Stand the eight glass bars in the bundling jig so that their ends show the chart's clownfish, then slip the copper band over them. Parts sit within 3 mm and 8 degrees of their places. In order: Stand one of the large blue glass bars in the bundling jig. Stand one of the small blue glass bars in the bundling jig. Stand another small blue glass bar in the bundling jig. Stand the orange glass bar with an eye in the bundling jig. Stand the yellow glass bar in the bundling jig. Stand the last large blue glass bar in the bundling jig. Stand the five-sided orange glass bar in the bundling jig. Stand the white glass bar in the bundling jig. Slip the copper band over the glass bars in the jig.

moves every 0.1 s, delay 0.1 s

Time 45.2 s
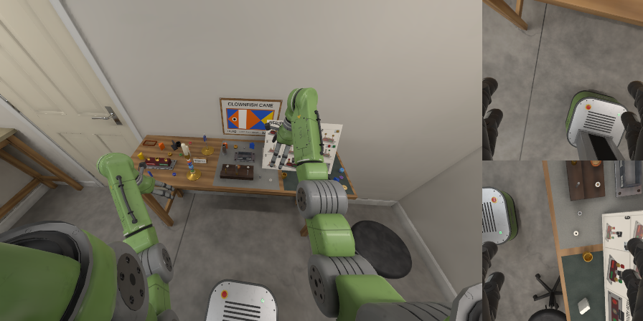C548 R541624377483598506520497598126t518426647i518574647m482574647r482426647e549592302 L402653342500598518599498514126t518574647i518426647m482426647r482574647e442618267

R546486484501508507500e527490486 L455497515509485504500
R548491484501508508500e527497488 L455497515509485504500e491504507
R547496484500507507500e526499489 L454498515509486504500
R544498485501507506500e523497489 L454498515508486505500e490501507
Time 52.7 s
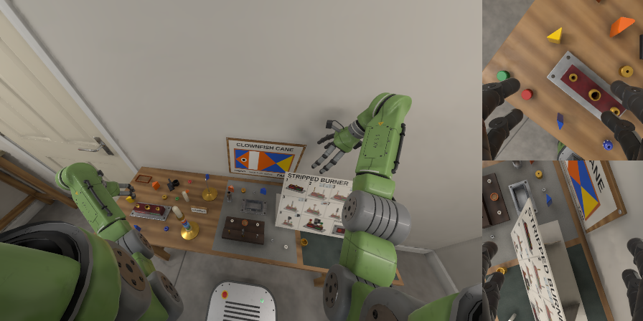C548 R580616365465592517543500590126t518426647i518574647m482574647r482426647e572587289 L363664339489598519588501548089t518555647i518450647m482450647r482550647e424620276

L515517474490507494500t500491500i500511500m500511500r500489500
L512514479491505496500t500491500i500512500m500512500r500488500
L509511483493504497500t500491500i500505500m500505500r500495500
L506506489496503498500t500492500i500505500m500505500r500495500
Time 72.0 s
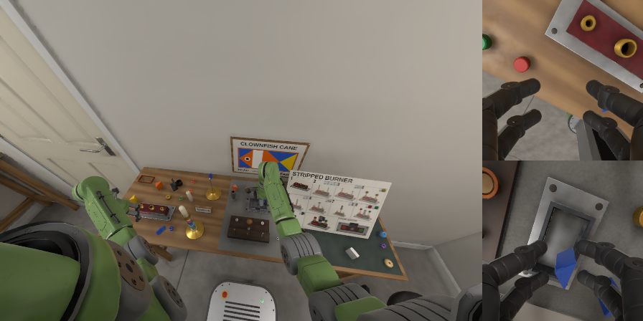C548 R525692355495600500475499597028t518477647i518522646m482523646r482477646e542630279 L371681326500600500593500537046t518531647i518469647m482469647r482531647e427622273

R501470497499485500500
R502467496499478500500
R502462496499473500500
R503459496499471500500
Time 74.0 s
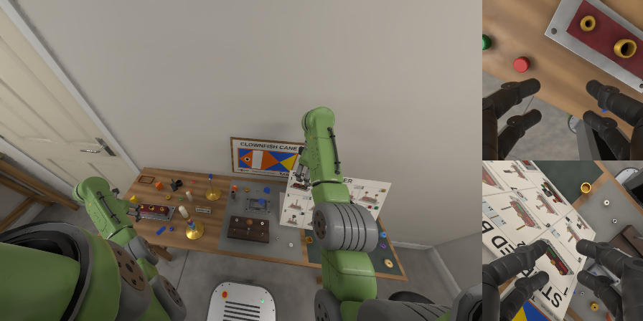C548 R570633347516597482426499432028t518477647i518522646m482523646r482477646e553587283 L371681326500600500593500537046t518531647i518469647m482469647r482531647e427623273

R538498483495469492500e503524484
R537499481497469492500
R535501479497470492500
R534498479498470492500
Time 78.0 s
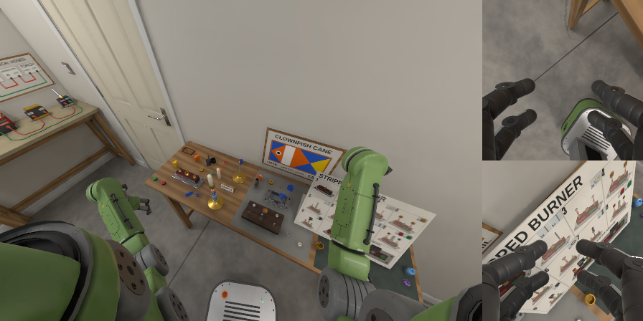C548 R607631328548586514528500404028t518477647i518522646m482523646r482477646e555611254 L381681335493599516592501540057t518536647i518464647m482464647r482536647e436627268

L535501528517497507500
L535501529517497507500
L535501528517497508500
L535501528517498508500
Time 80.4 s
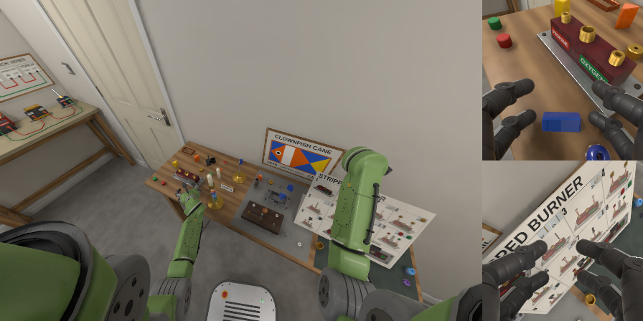C548 R607631328548587514528500404028t518477647i518522646m482523646r482477646e555611254 L423698374457554572586500551058t518537647i518463647m482464647r482536647e451642255

hold
hold
hold
Lm500506501r500494501
Lr500492500
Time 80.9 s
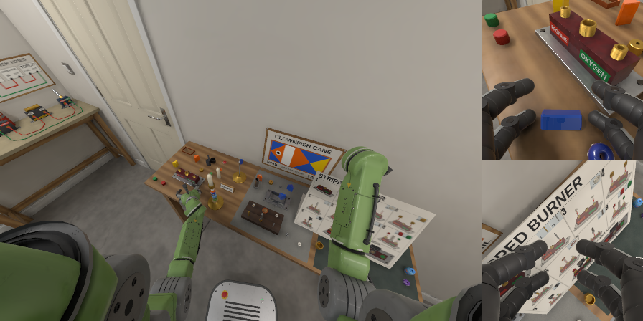C548 R607631328548587514528500404028t518477647i518522646m482523646r482477646e555611254 L423700374457554573586500551058t518537647i518463647m482463647r482536647e451642255

hold
Lr500495499
L500501499
hold
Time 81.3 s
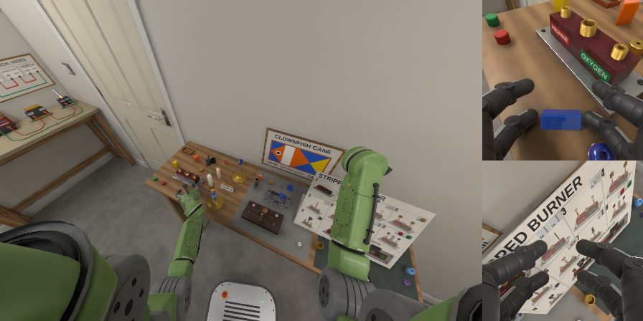C548 R607631328548587514528500404028t518477647i518522646m482523646r482477646e555611254 L422699374457554573586500551058t518537647i518463647m482466648r482529647e451642255

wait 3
L500500499
L500499499
hold
Lm500503500
Lm500503500
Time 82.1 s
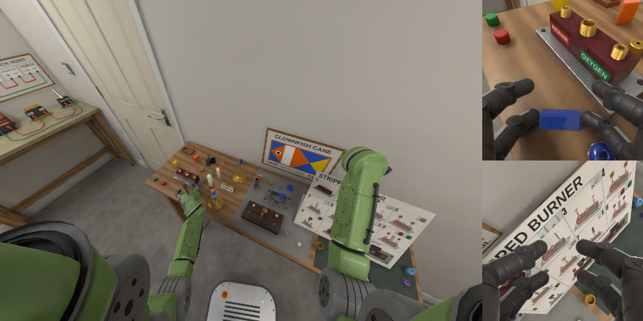C548 R607631328548587514528500404028t518477647i518522646m482523646r482477646e555611254 L422699374457554573586500551058t518537647i518463647m482468648r482528646e451642255

Lm500504500
Lm500504500
Lm500504500r500498500
Lm500504500r500497500
L499500500
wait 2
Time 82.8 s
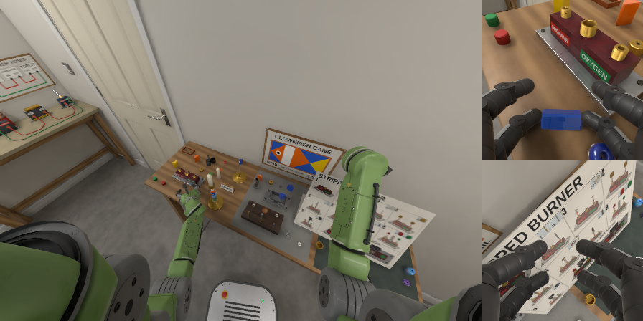C548 R607631328548587514528500404028t518477647i518522646m482523646r482477646e555611254 L422699374457554573586500551058t518537647i518463647m482470648r482529647e451642255

Lm500503500
hold
Lm500507500r500496501
Lm500506500
Lr500495501
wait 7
L499491499500501499500
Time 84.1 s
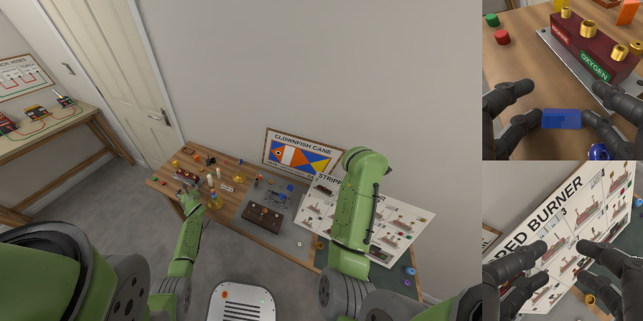C548 R607631328548587514528500404028t518477647i518522646m482523646r482477646e555611254 L422699374457554573586500551058t518537647i518463647m482471649r482528649e451642255

L498483500499503499500
L497483501495510498500
L496488501492516497500
L494489503490521496500m500506500
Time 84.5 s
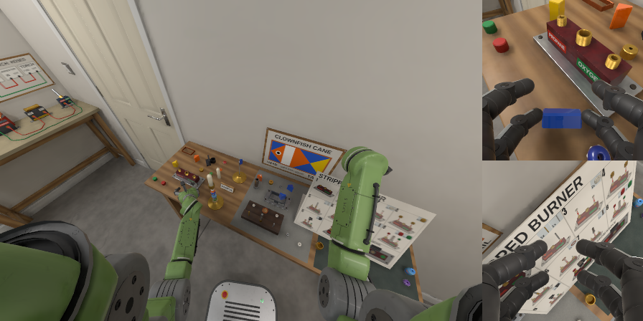C548 R607631328548587514528500404028t518477647i518522646m482523646r482477646e555611254 L422695374464558573590500544058t518537647i518463647m482471649r482529649e451640253

L494488504489524497500
L496488505488526498500
L496488506487528498500
L496489505486529499500
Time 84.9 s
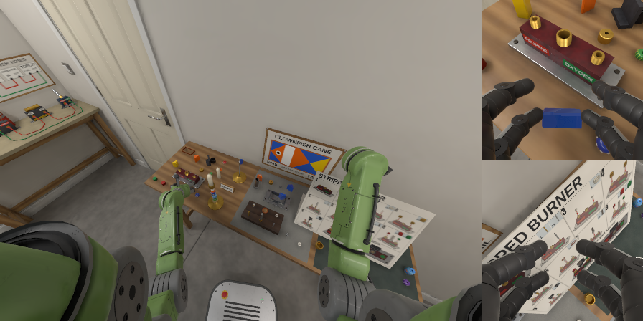C548 R607631328548587514528500404028t518477647i518522646m482523646r482477646e555611254 L420690376491571570599501512058t518537647i518463647m482471650r482529649e449636259

L497489504486528501500
L497491503486528503500
L497492503487528504500
L498493503487528506500
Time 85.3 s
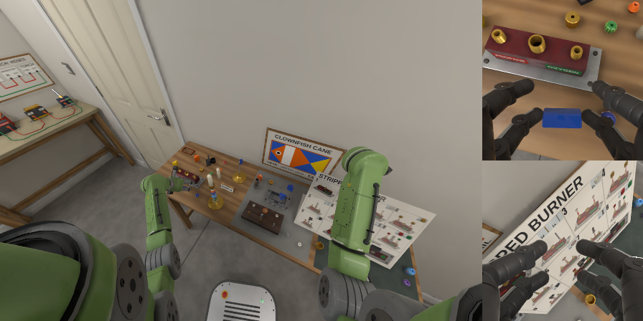C548 R607631328548587514528500404028t518477647i518522646m482523646r482477646e555611254 L420687378517583553595500469058t518537647i518463647m482471650r482529649e441631274

L499494502487527507500
L499495502488527508500
L499496501489527510500
L500497501491527511500
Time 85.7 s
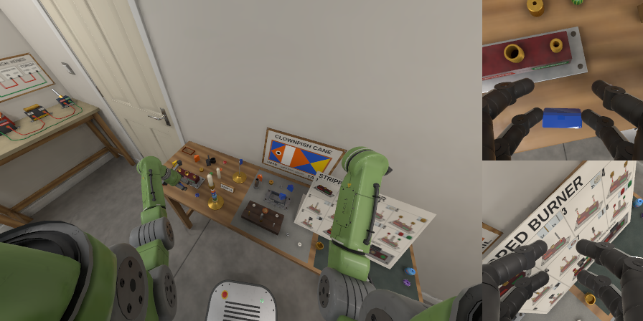C548 R607631328548586514528500404028t518477647i518522646m482523646r482477646e555611254 L420685378525593528574500433058t518537647i518463647m482471650r482529649e435623290

Re500499501 L500498500492527511500e500491525
L500500499493527512500
L500501499495526513500
L499502498496526513500
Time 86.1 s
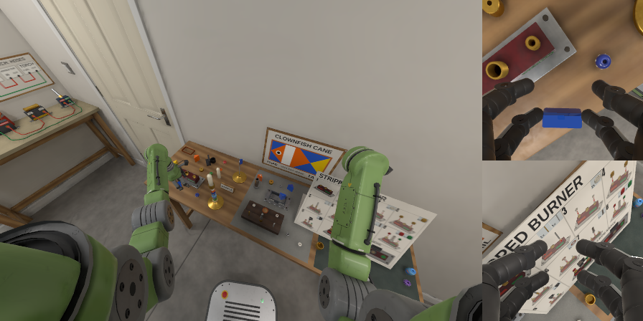C548 R607631328548587514528500404028t518477647i518522646m482523646r482477646e555610253 L419684378515599507540500408058t518537647i518463647m482471650r482529649e434618300

L499503497497527513500
L499504497499527514500
L498505497501527514500
L497506496502526513500
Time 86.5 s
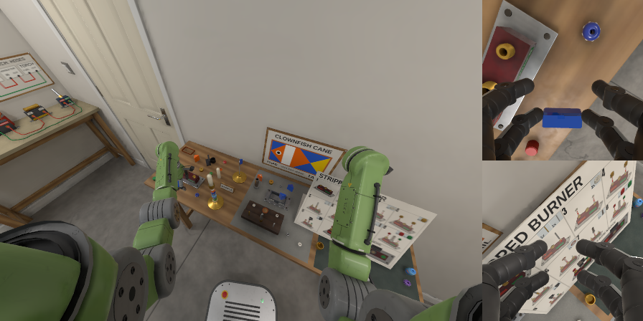C548 R607631328548587514528500404028t518477647i518522646m482523646r482477646e555610253 L418686377496600500500500400058t518537647i518463647m482471650r482529649e439619302

L497508496503526513500
L496509496505527513500
L495509496506527513500
L494509496507527512500
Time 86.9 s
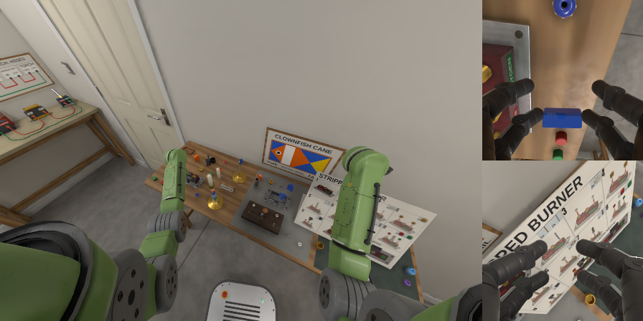C548 R607631328548587514528500404028t518477647i518522646m482523646r482477646e555610253 L415689377479597510459501409058t518537647i518463647m482471650r482529649e443627294

L494510496508526510500
L494510496509523509500
L494509497508520507500
L496509498506513505500
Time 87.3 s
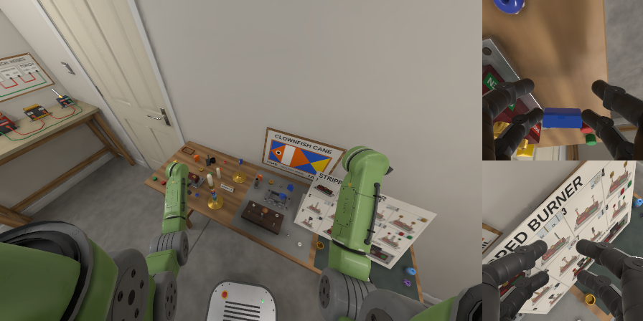C548 R607631328548587514528500404028t518477647i518522646m482523646r482477646e555610254 L412694376471591531428501431058t518537647i518463647m482471650r482529649e445635281

L498509498504507503500
L499506499
hold
L500499499500500500500
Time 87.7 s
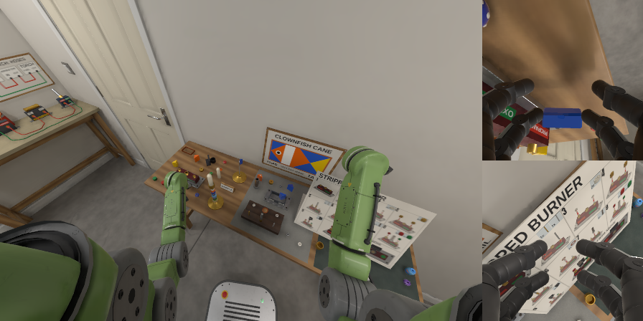C548 R607631328548587514528500404028t518477647i518522646m482523646r482477646e555610254 L411697376472587540419500442058t518537647i518463647m482471650r482529649e446638276

hold
hold
L500502499
L500505499
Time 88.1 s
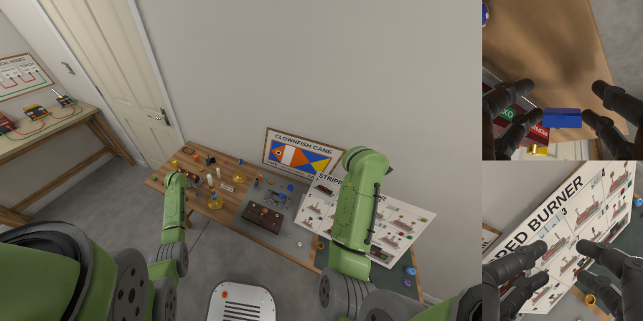C548 R607631328548587514528500404028t518477647i518522646m482523646r482477646e555610254 L411697376472587540419500442058t518537647i518463647m482471650r482529649e446638276

L500505499
L501503499
L501501499
L500500499
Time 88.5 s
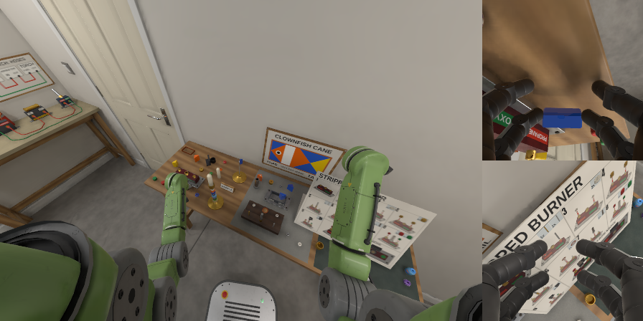C548 R607631328548587514528500404028t518477647i518522646m482523646r482477646e555610254 L411699376472587540419500442058t518537647i518463647m482471650r482529649e446638276

hold
hold
Lm500493500r500507500
Lm500491500r500509500
Lm500491500r500509500
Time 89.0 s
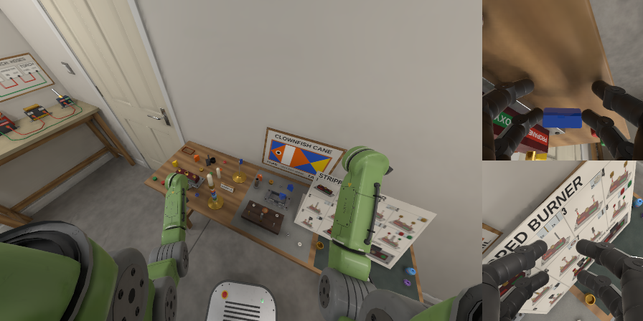C548 R607631328548587514528500404028t518477647i518522646m482523646r482477646e555610254 L411700376472587540419500442058t518537647i518463647m482471650r482530649e446638276

Lm500495499r500506499
Lm500497498r500502498
Lm500497498
Lm500499498r500499499
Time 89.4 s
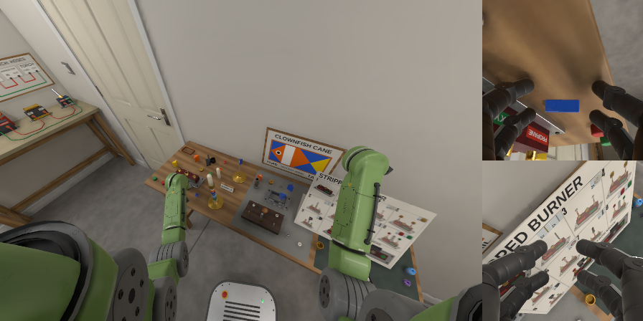C548 R607631328548587514528500404028t518477647i518522646m482523646r482477646e555610254 L411700376472587540419500442058t518537647i518463647m482462649r482538648e446638276

Lm500501498
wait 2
L499498501495500496500t500498500i500503500m500503500r500497499
L497496504490499492500t500492499i500512499m500511499r500488498
L495497506487498491500t500498500i500503500m500503500r500497500
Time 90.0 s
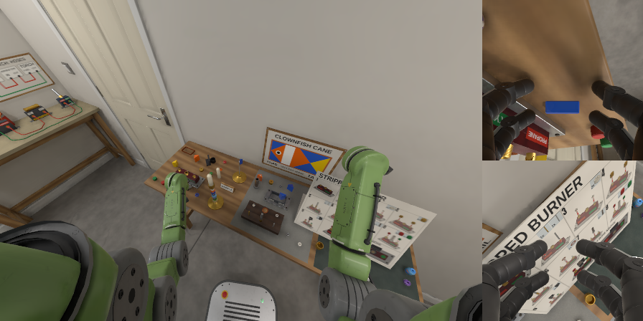C548 R607631328548587514528500404028t518477647i518522646m482523646r482477646e555610254 L411700376474589537419500442057t518536647i518464647m482463646r482537647e445637278

L495498506487498490500t500501500i500498500m500499500r500501500
L495499506487499490500
L496499505487499490500
L496500503487499490500
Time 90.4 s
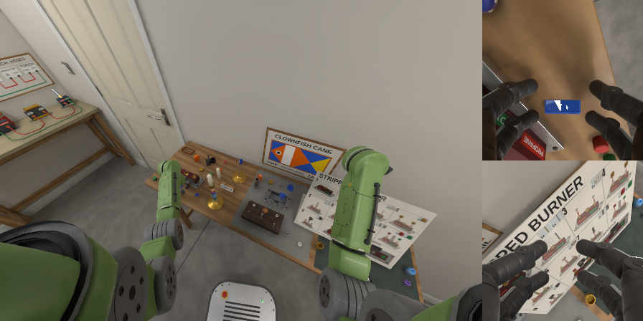C548 R607631328548587514528500404028t518477647i518522646m482523646r482477646e555610253 L410699378487597519420501440052t518534646i518466646m482466646r482534646e439629293

L497501502488499491500
L498503501493499494500
L500505500
L501504499
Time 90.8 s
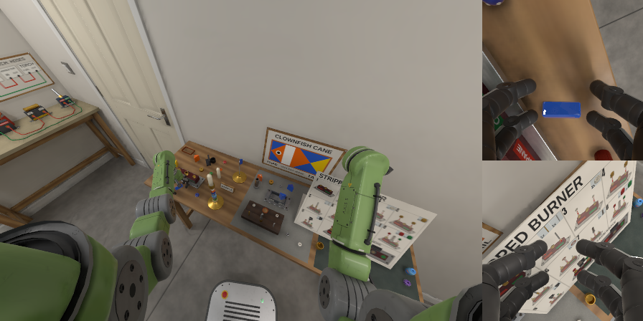C548 R607631328548587514528500404028t518477647i518522646m482523646r482477646e555610253 L409701380499600502421501438053t518535646i518465646m482465646r482535646e433619307

L501500499500500500500
hold
hold
hold
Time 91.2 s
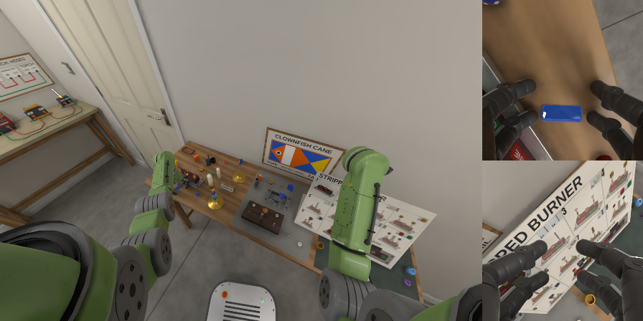C548 R607631328548587514528500404028t518477647i518522646m482523646r482477646e555610253 L409702380499600502421501438053t518535646i518465646m482466646r482535646e432619308

hold
L500499499
L500498499
Lm500498501
hold
Lm500499500
Lm500499500
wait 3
L501499498
hold
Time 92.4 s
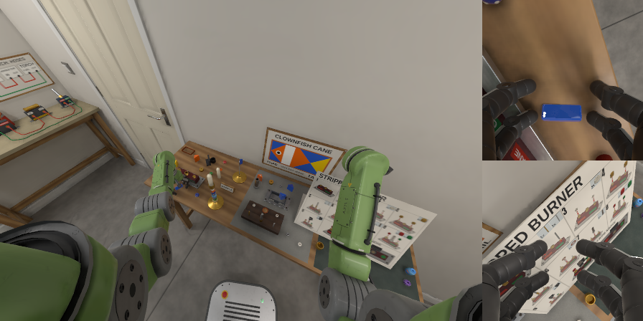C548 R607631328548587514528500404028t518477647i518522646m482523646r482477646e555610253 L408702380499600502421501438053t518535646i518465646m482465647r482535646e432619308

L501499499
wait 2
Lr500495501
Lm500502500r500490498
Lm500505501r500490498
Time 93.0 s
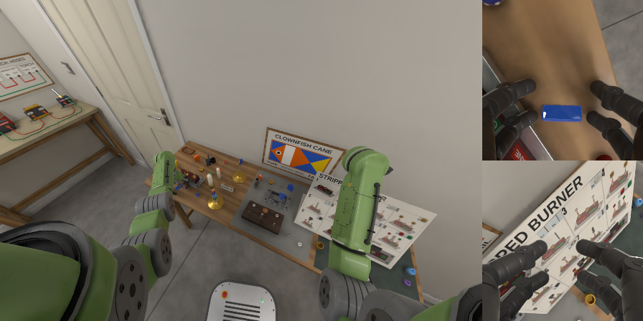C548 R607631328548587514528500404028t518477647i518522646m482523646r482477646e555610253 L409702380499600502421501438053t518535646i518465646m482465647r482534646e433619307

Lr500490498
Lm500503501r500492499
Lr500492498
Lm500504500
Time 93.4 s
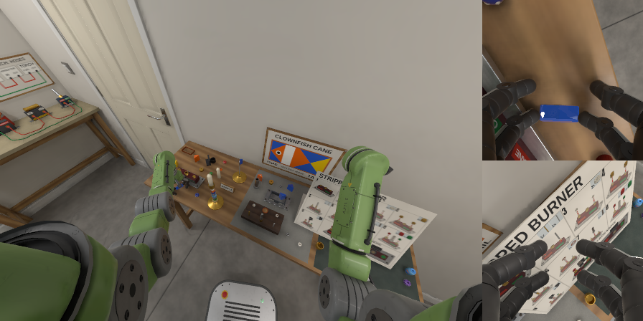C548 R607631328548587514528500404028t518477647i518522646m482523646r482477646e555610253 L409702380499600502421501438053t518535646i518465646m482467648r482525645e433619307

Lr500494499
Lr500495499
hold
hold
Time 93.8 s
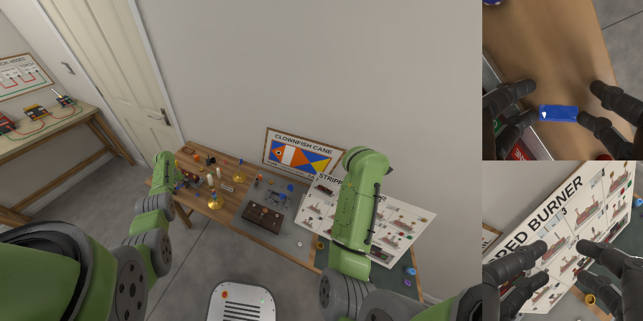C548 R607631328548587514528500404028t518477647i518522646m482523646r482477646e555610253 L409702380499600502421501438053t518535646i518465646m482467648r482524645e433619308

L500490498499498500500
L500482497498496498500
L499481496495490496500
L498483494492483493500
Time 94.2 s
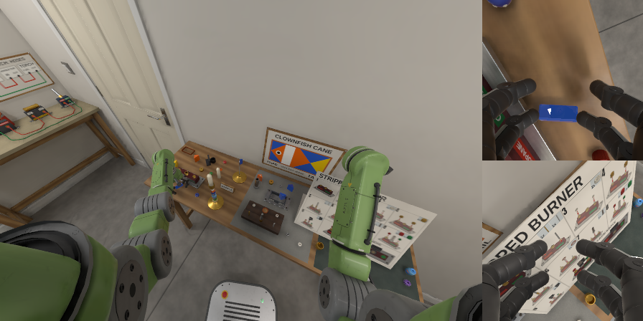C548 R607631328548587514528500404028t518477647i518522646m482523646r482477646e555610253 L409698379501600501423501436054t518535646i518465646m482466648r482523645e432618307

L496482494491479490500
L495482493491476487500
L494481492491474486500
Re500499501 L494481491492474485500e475480509
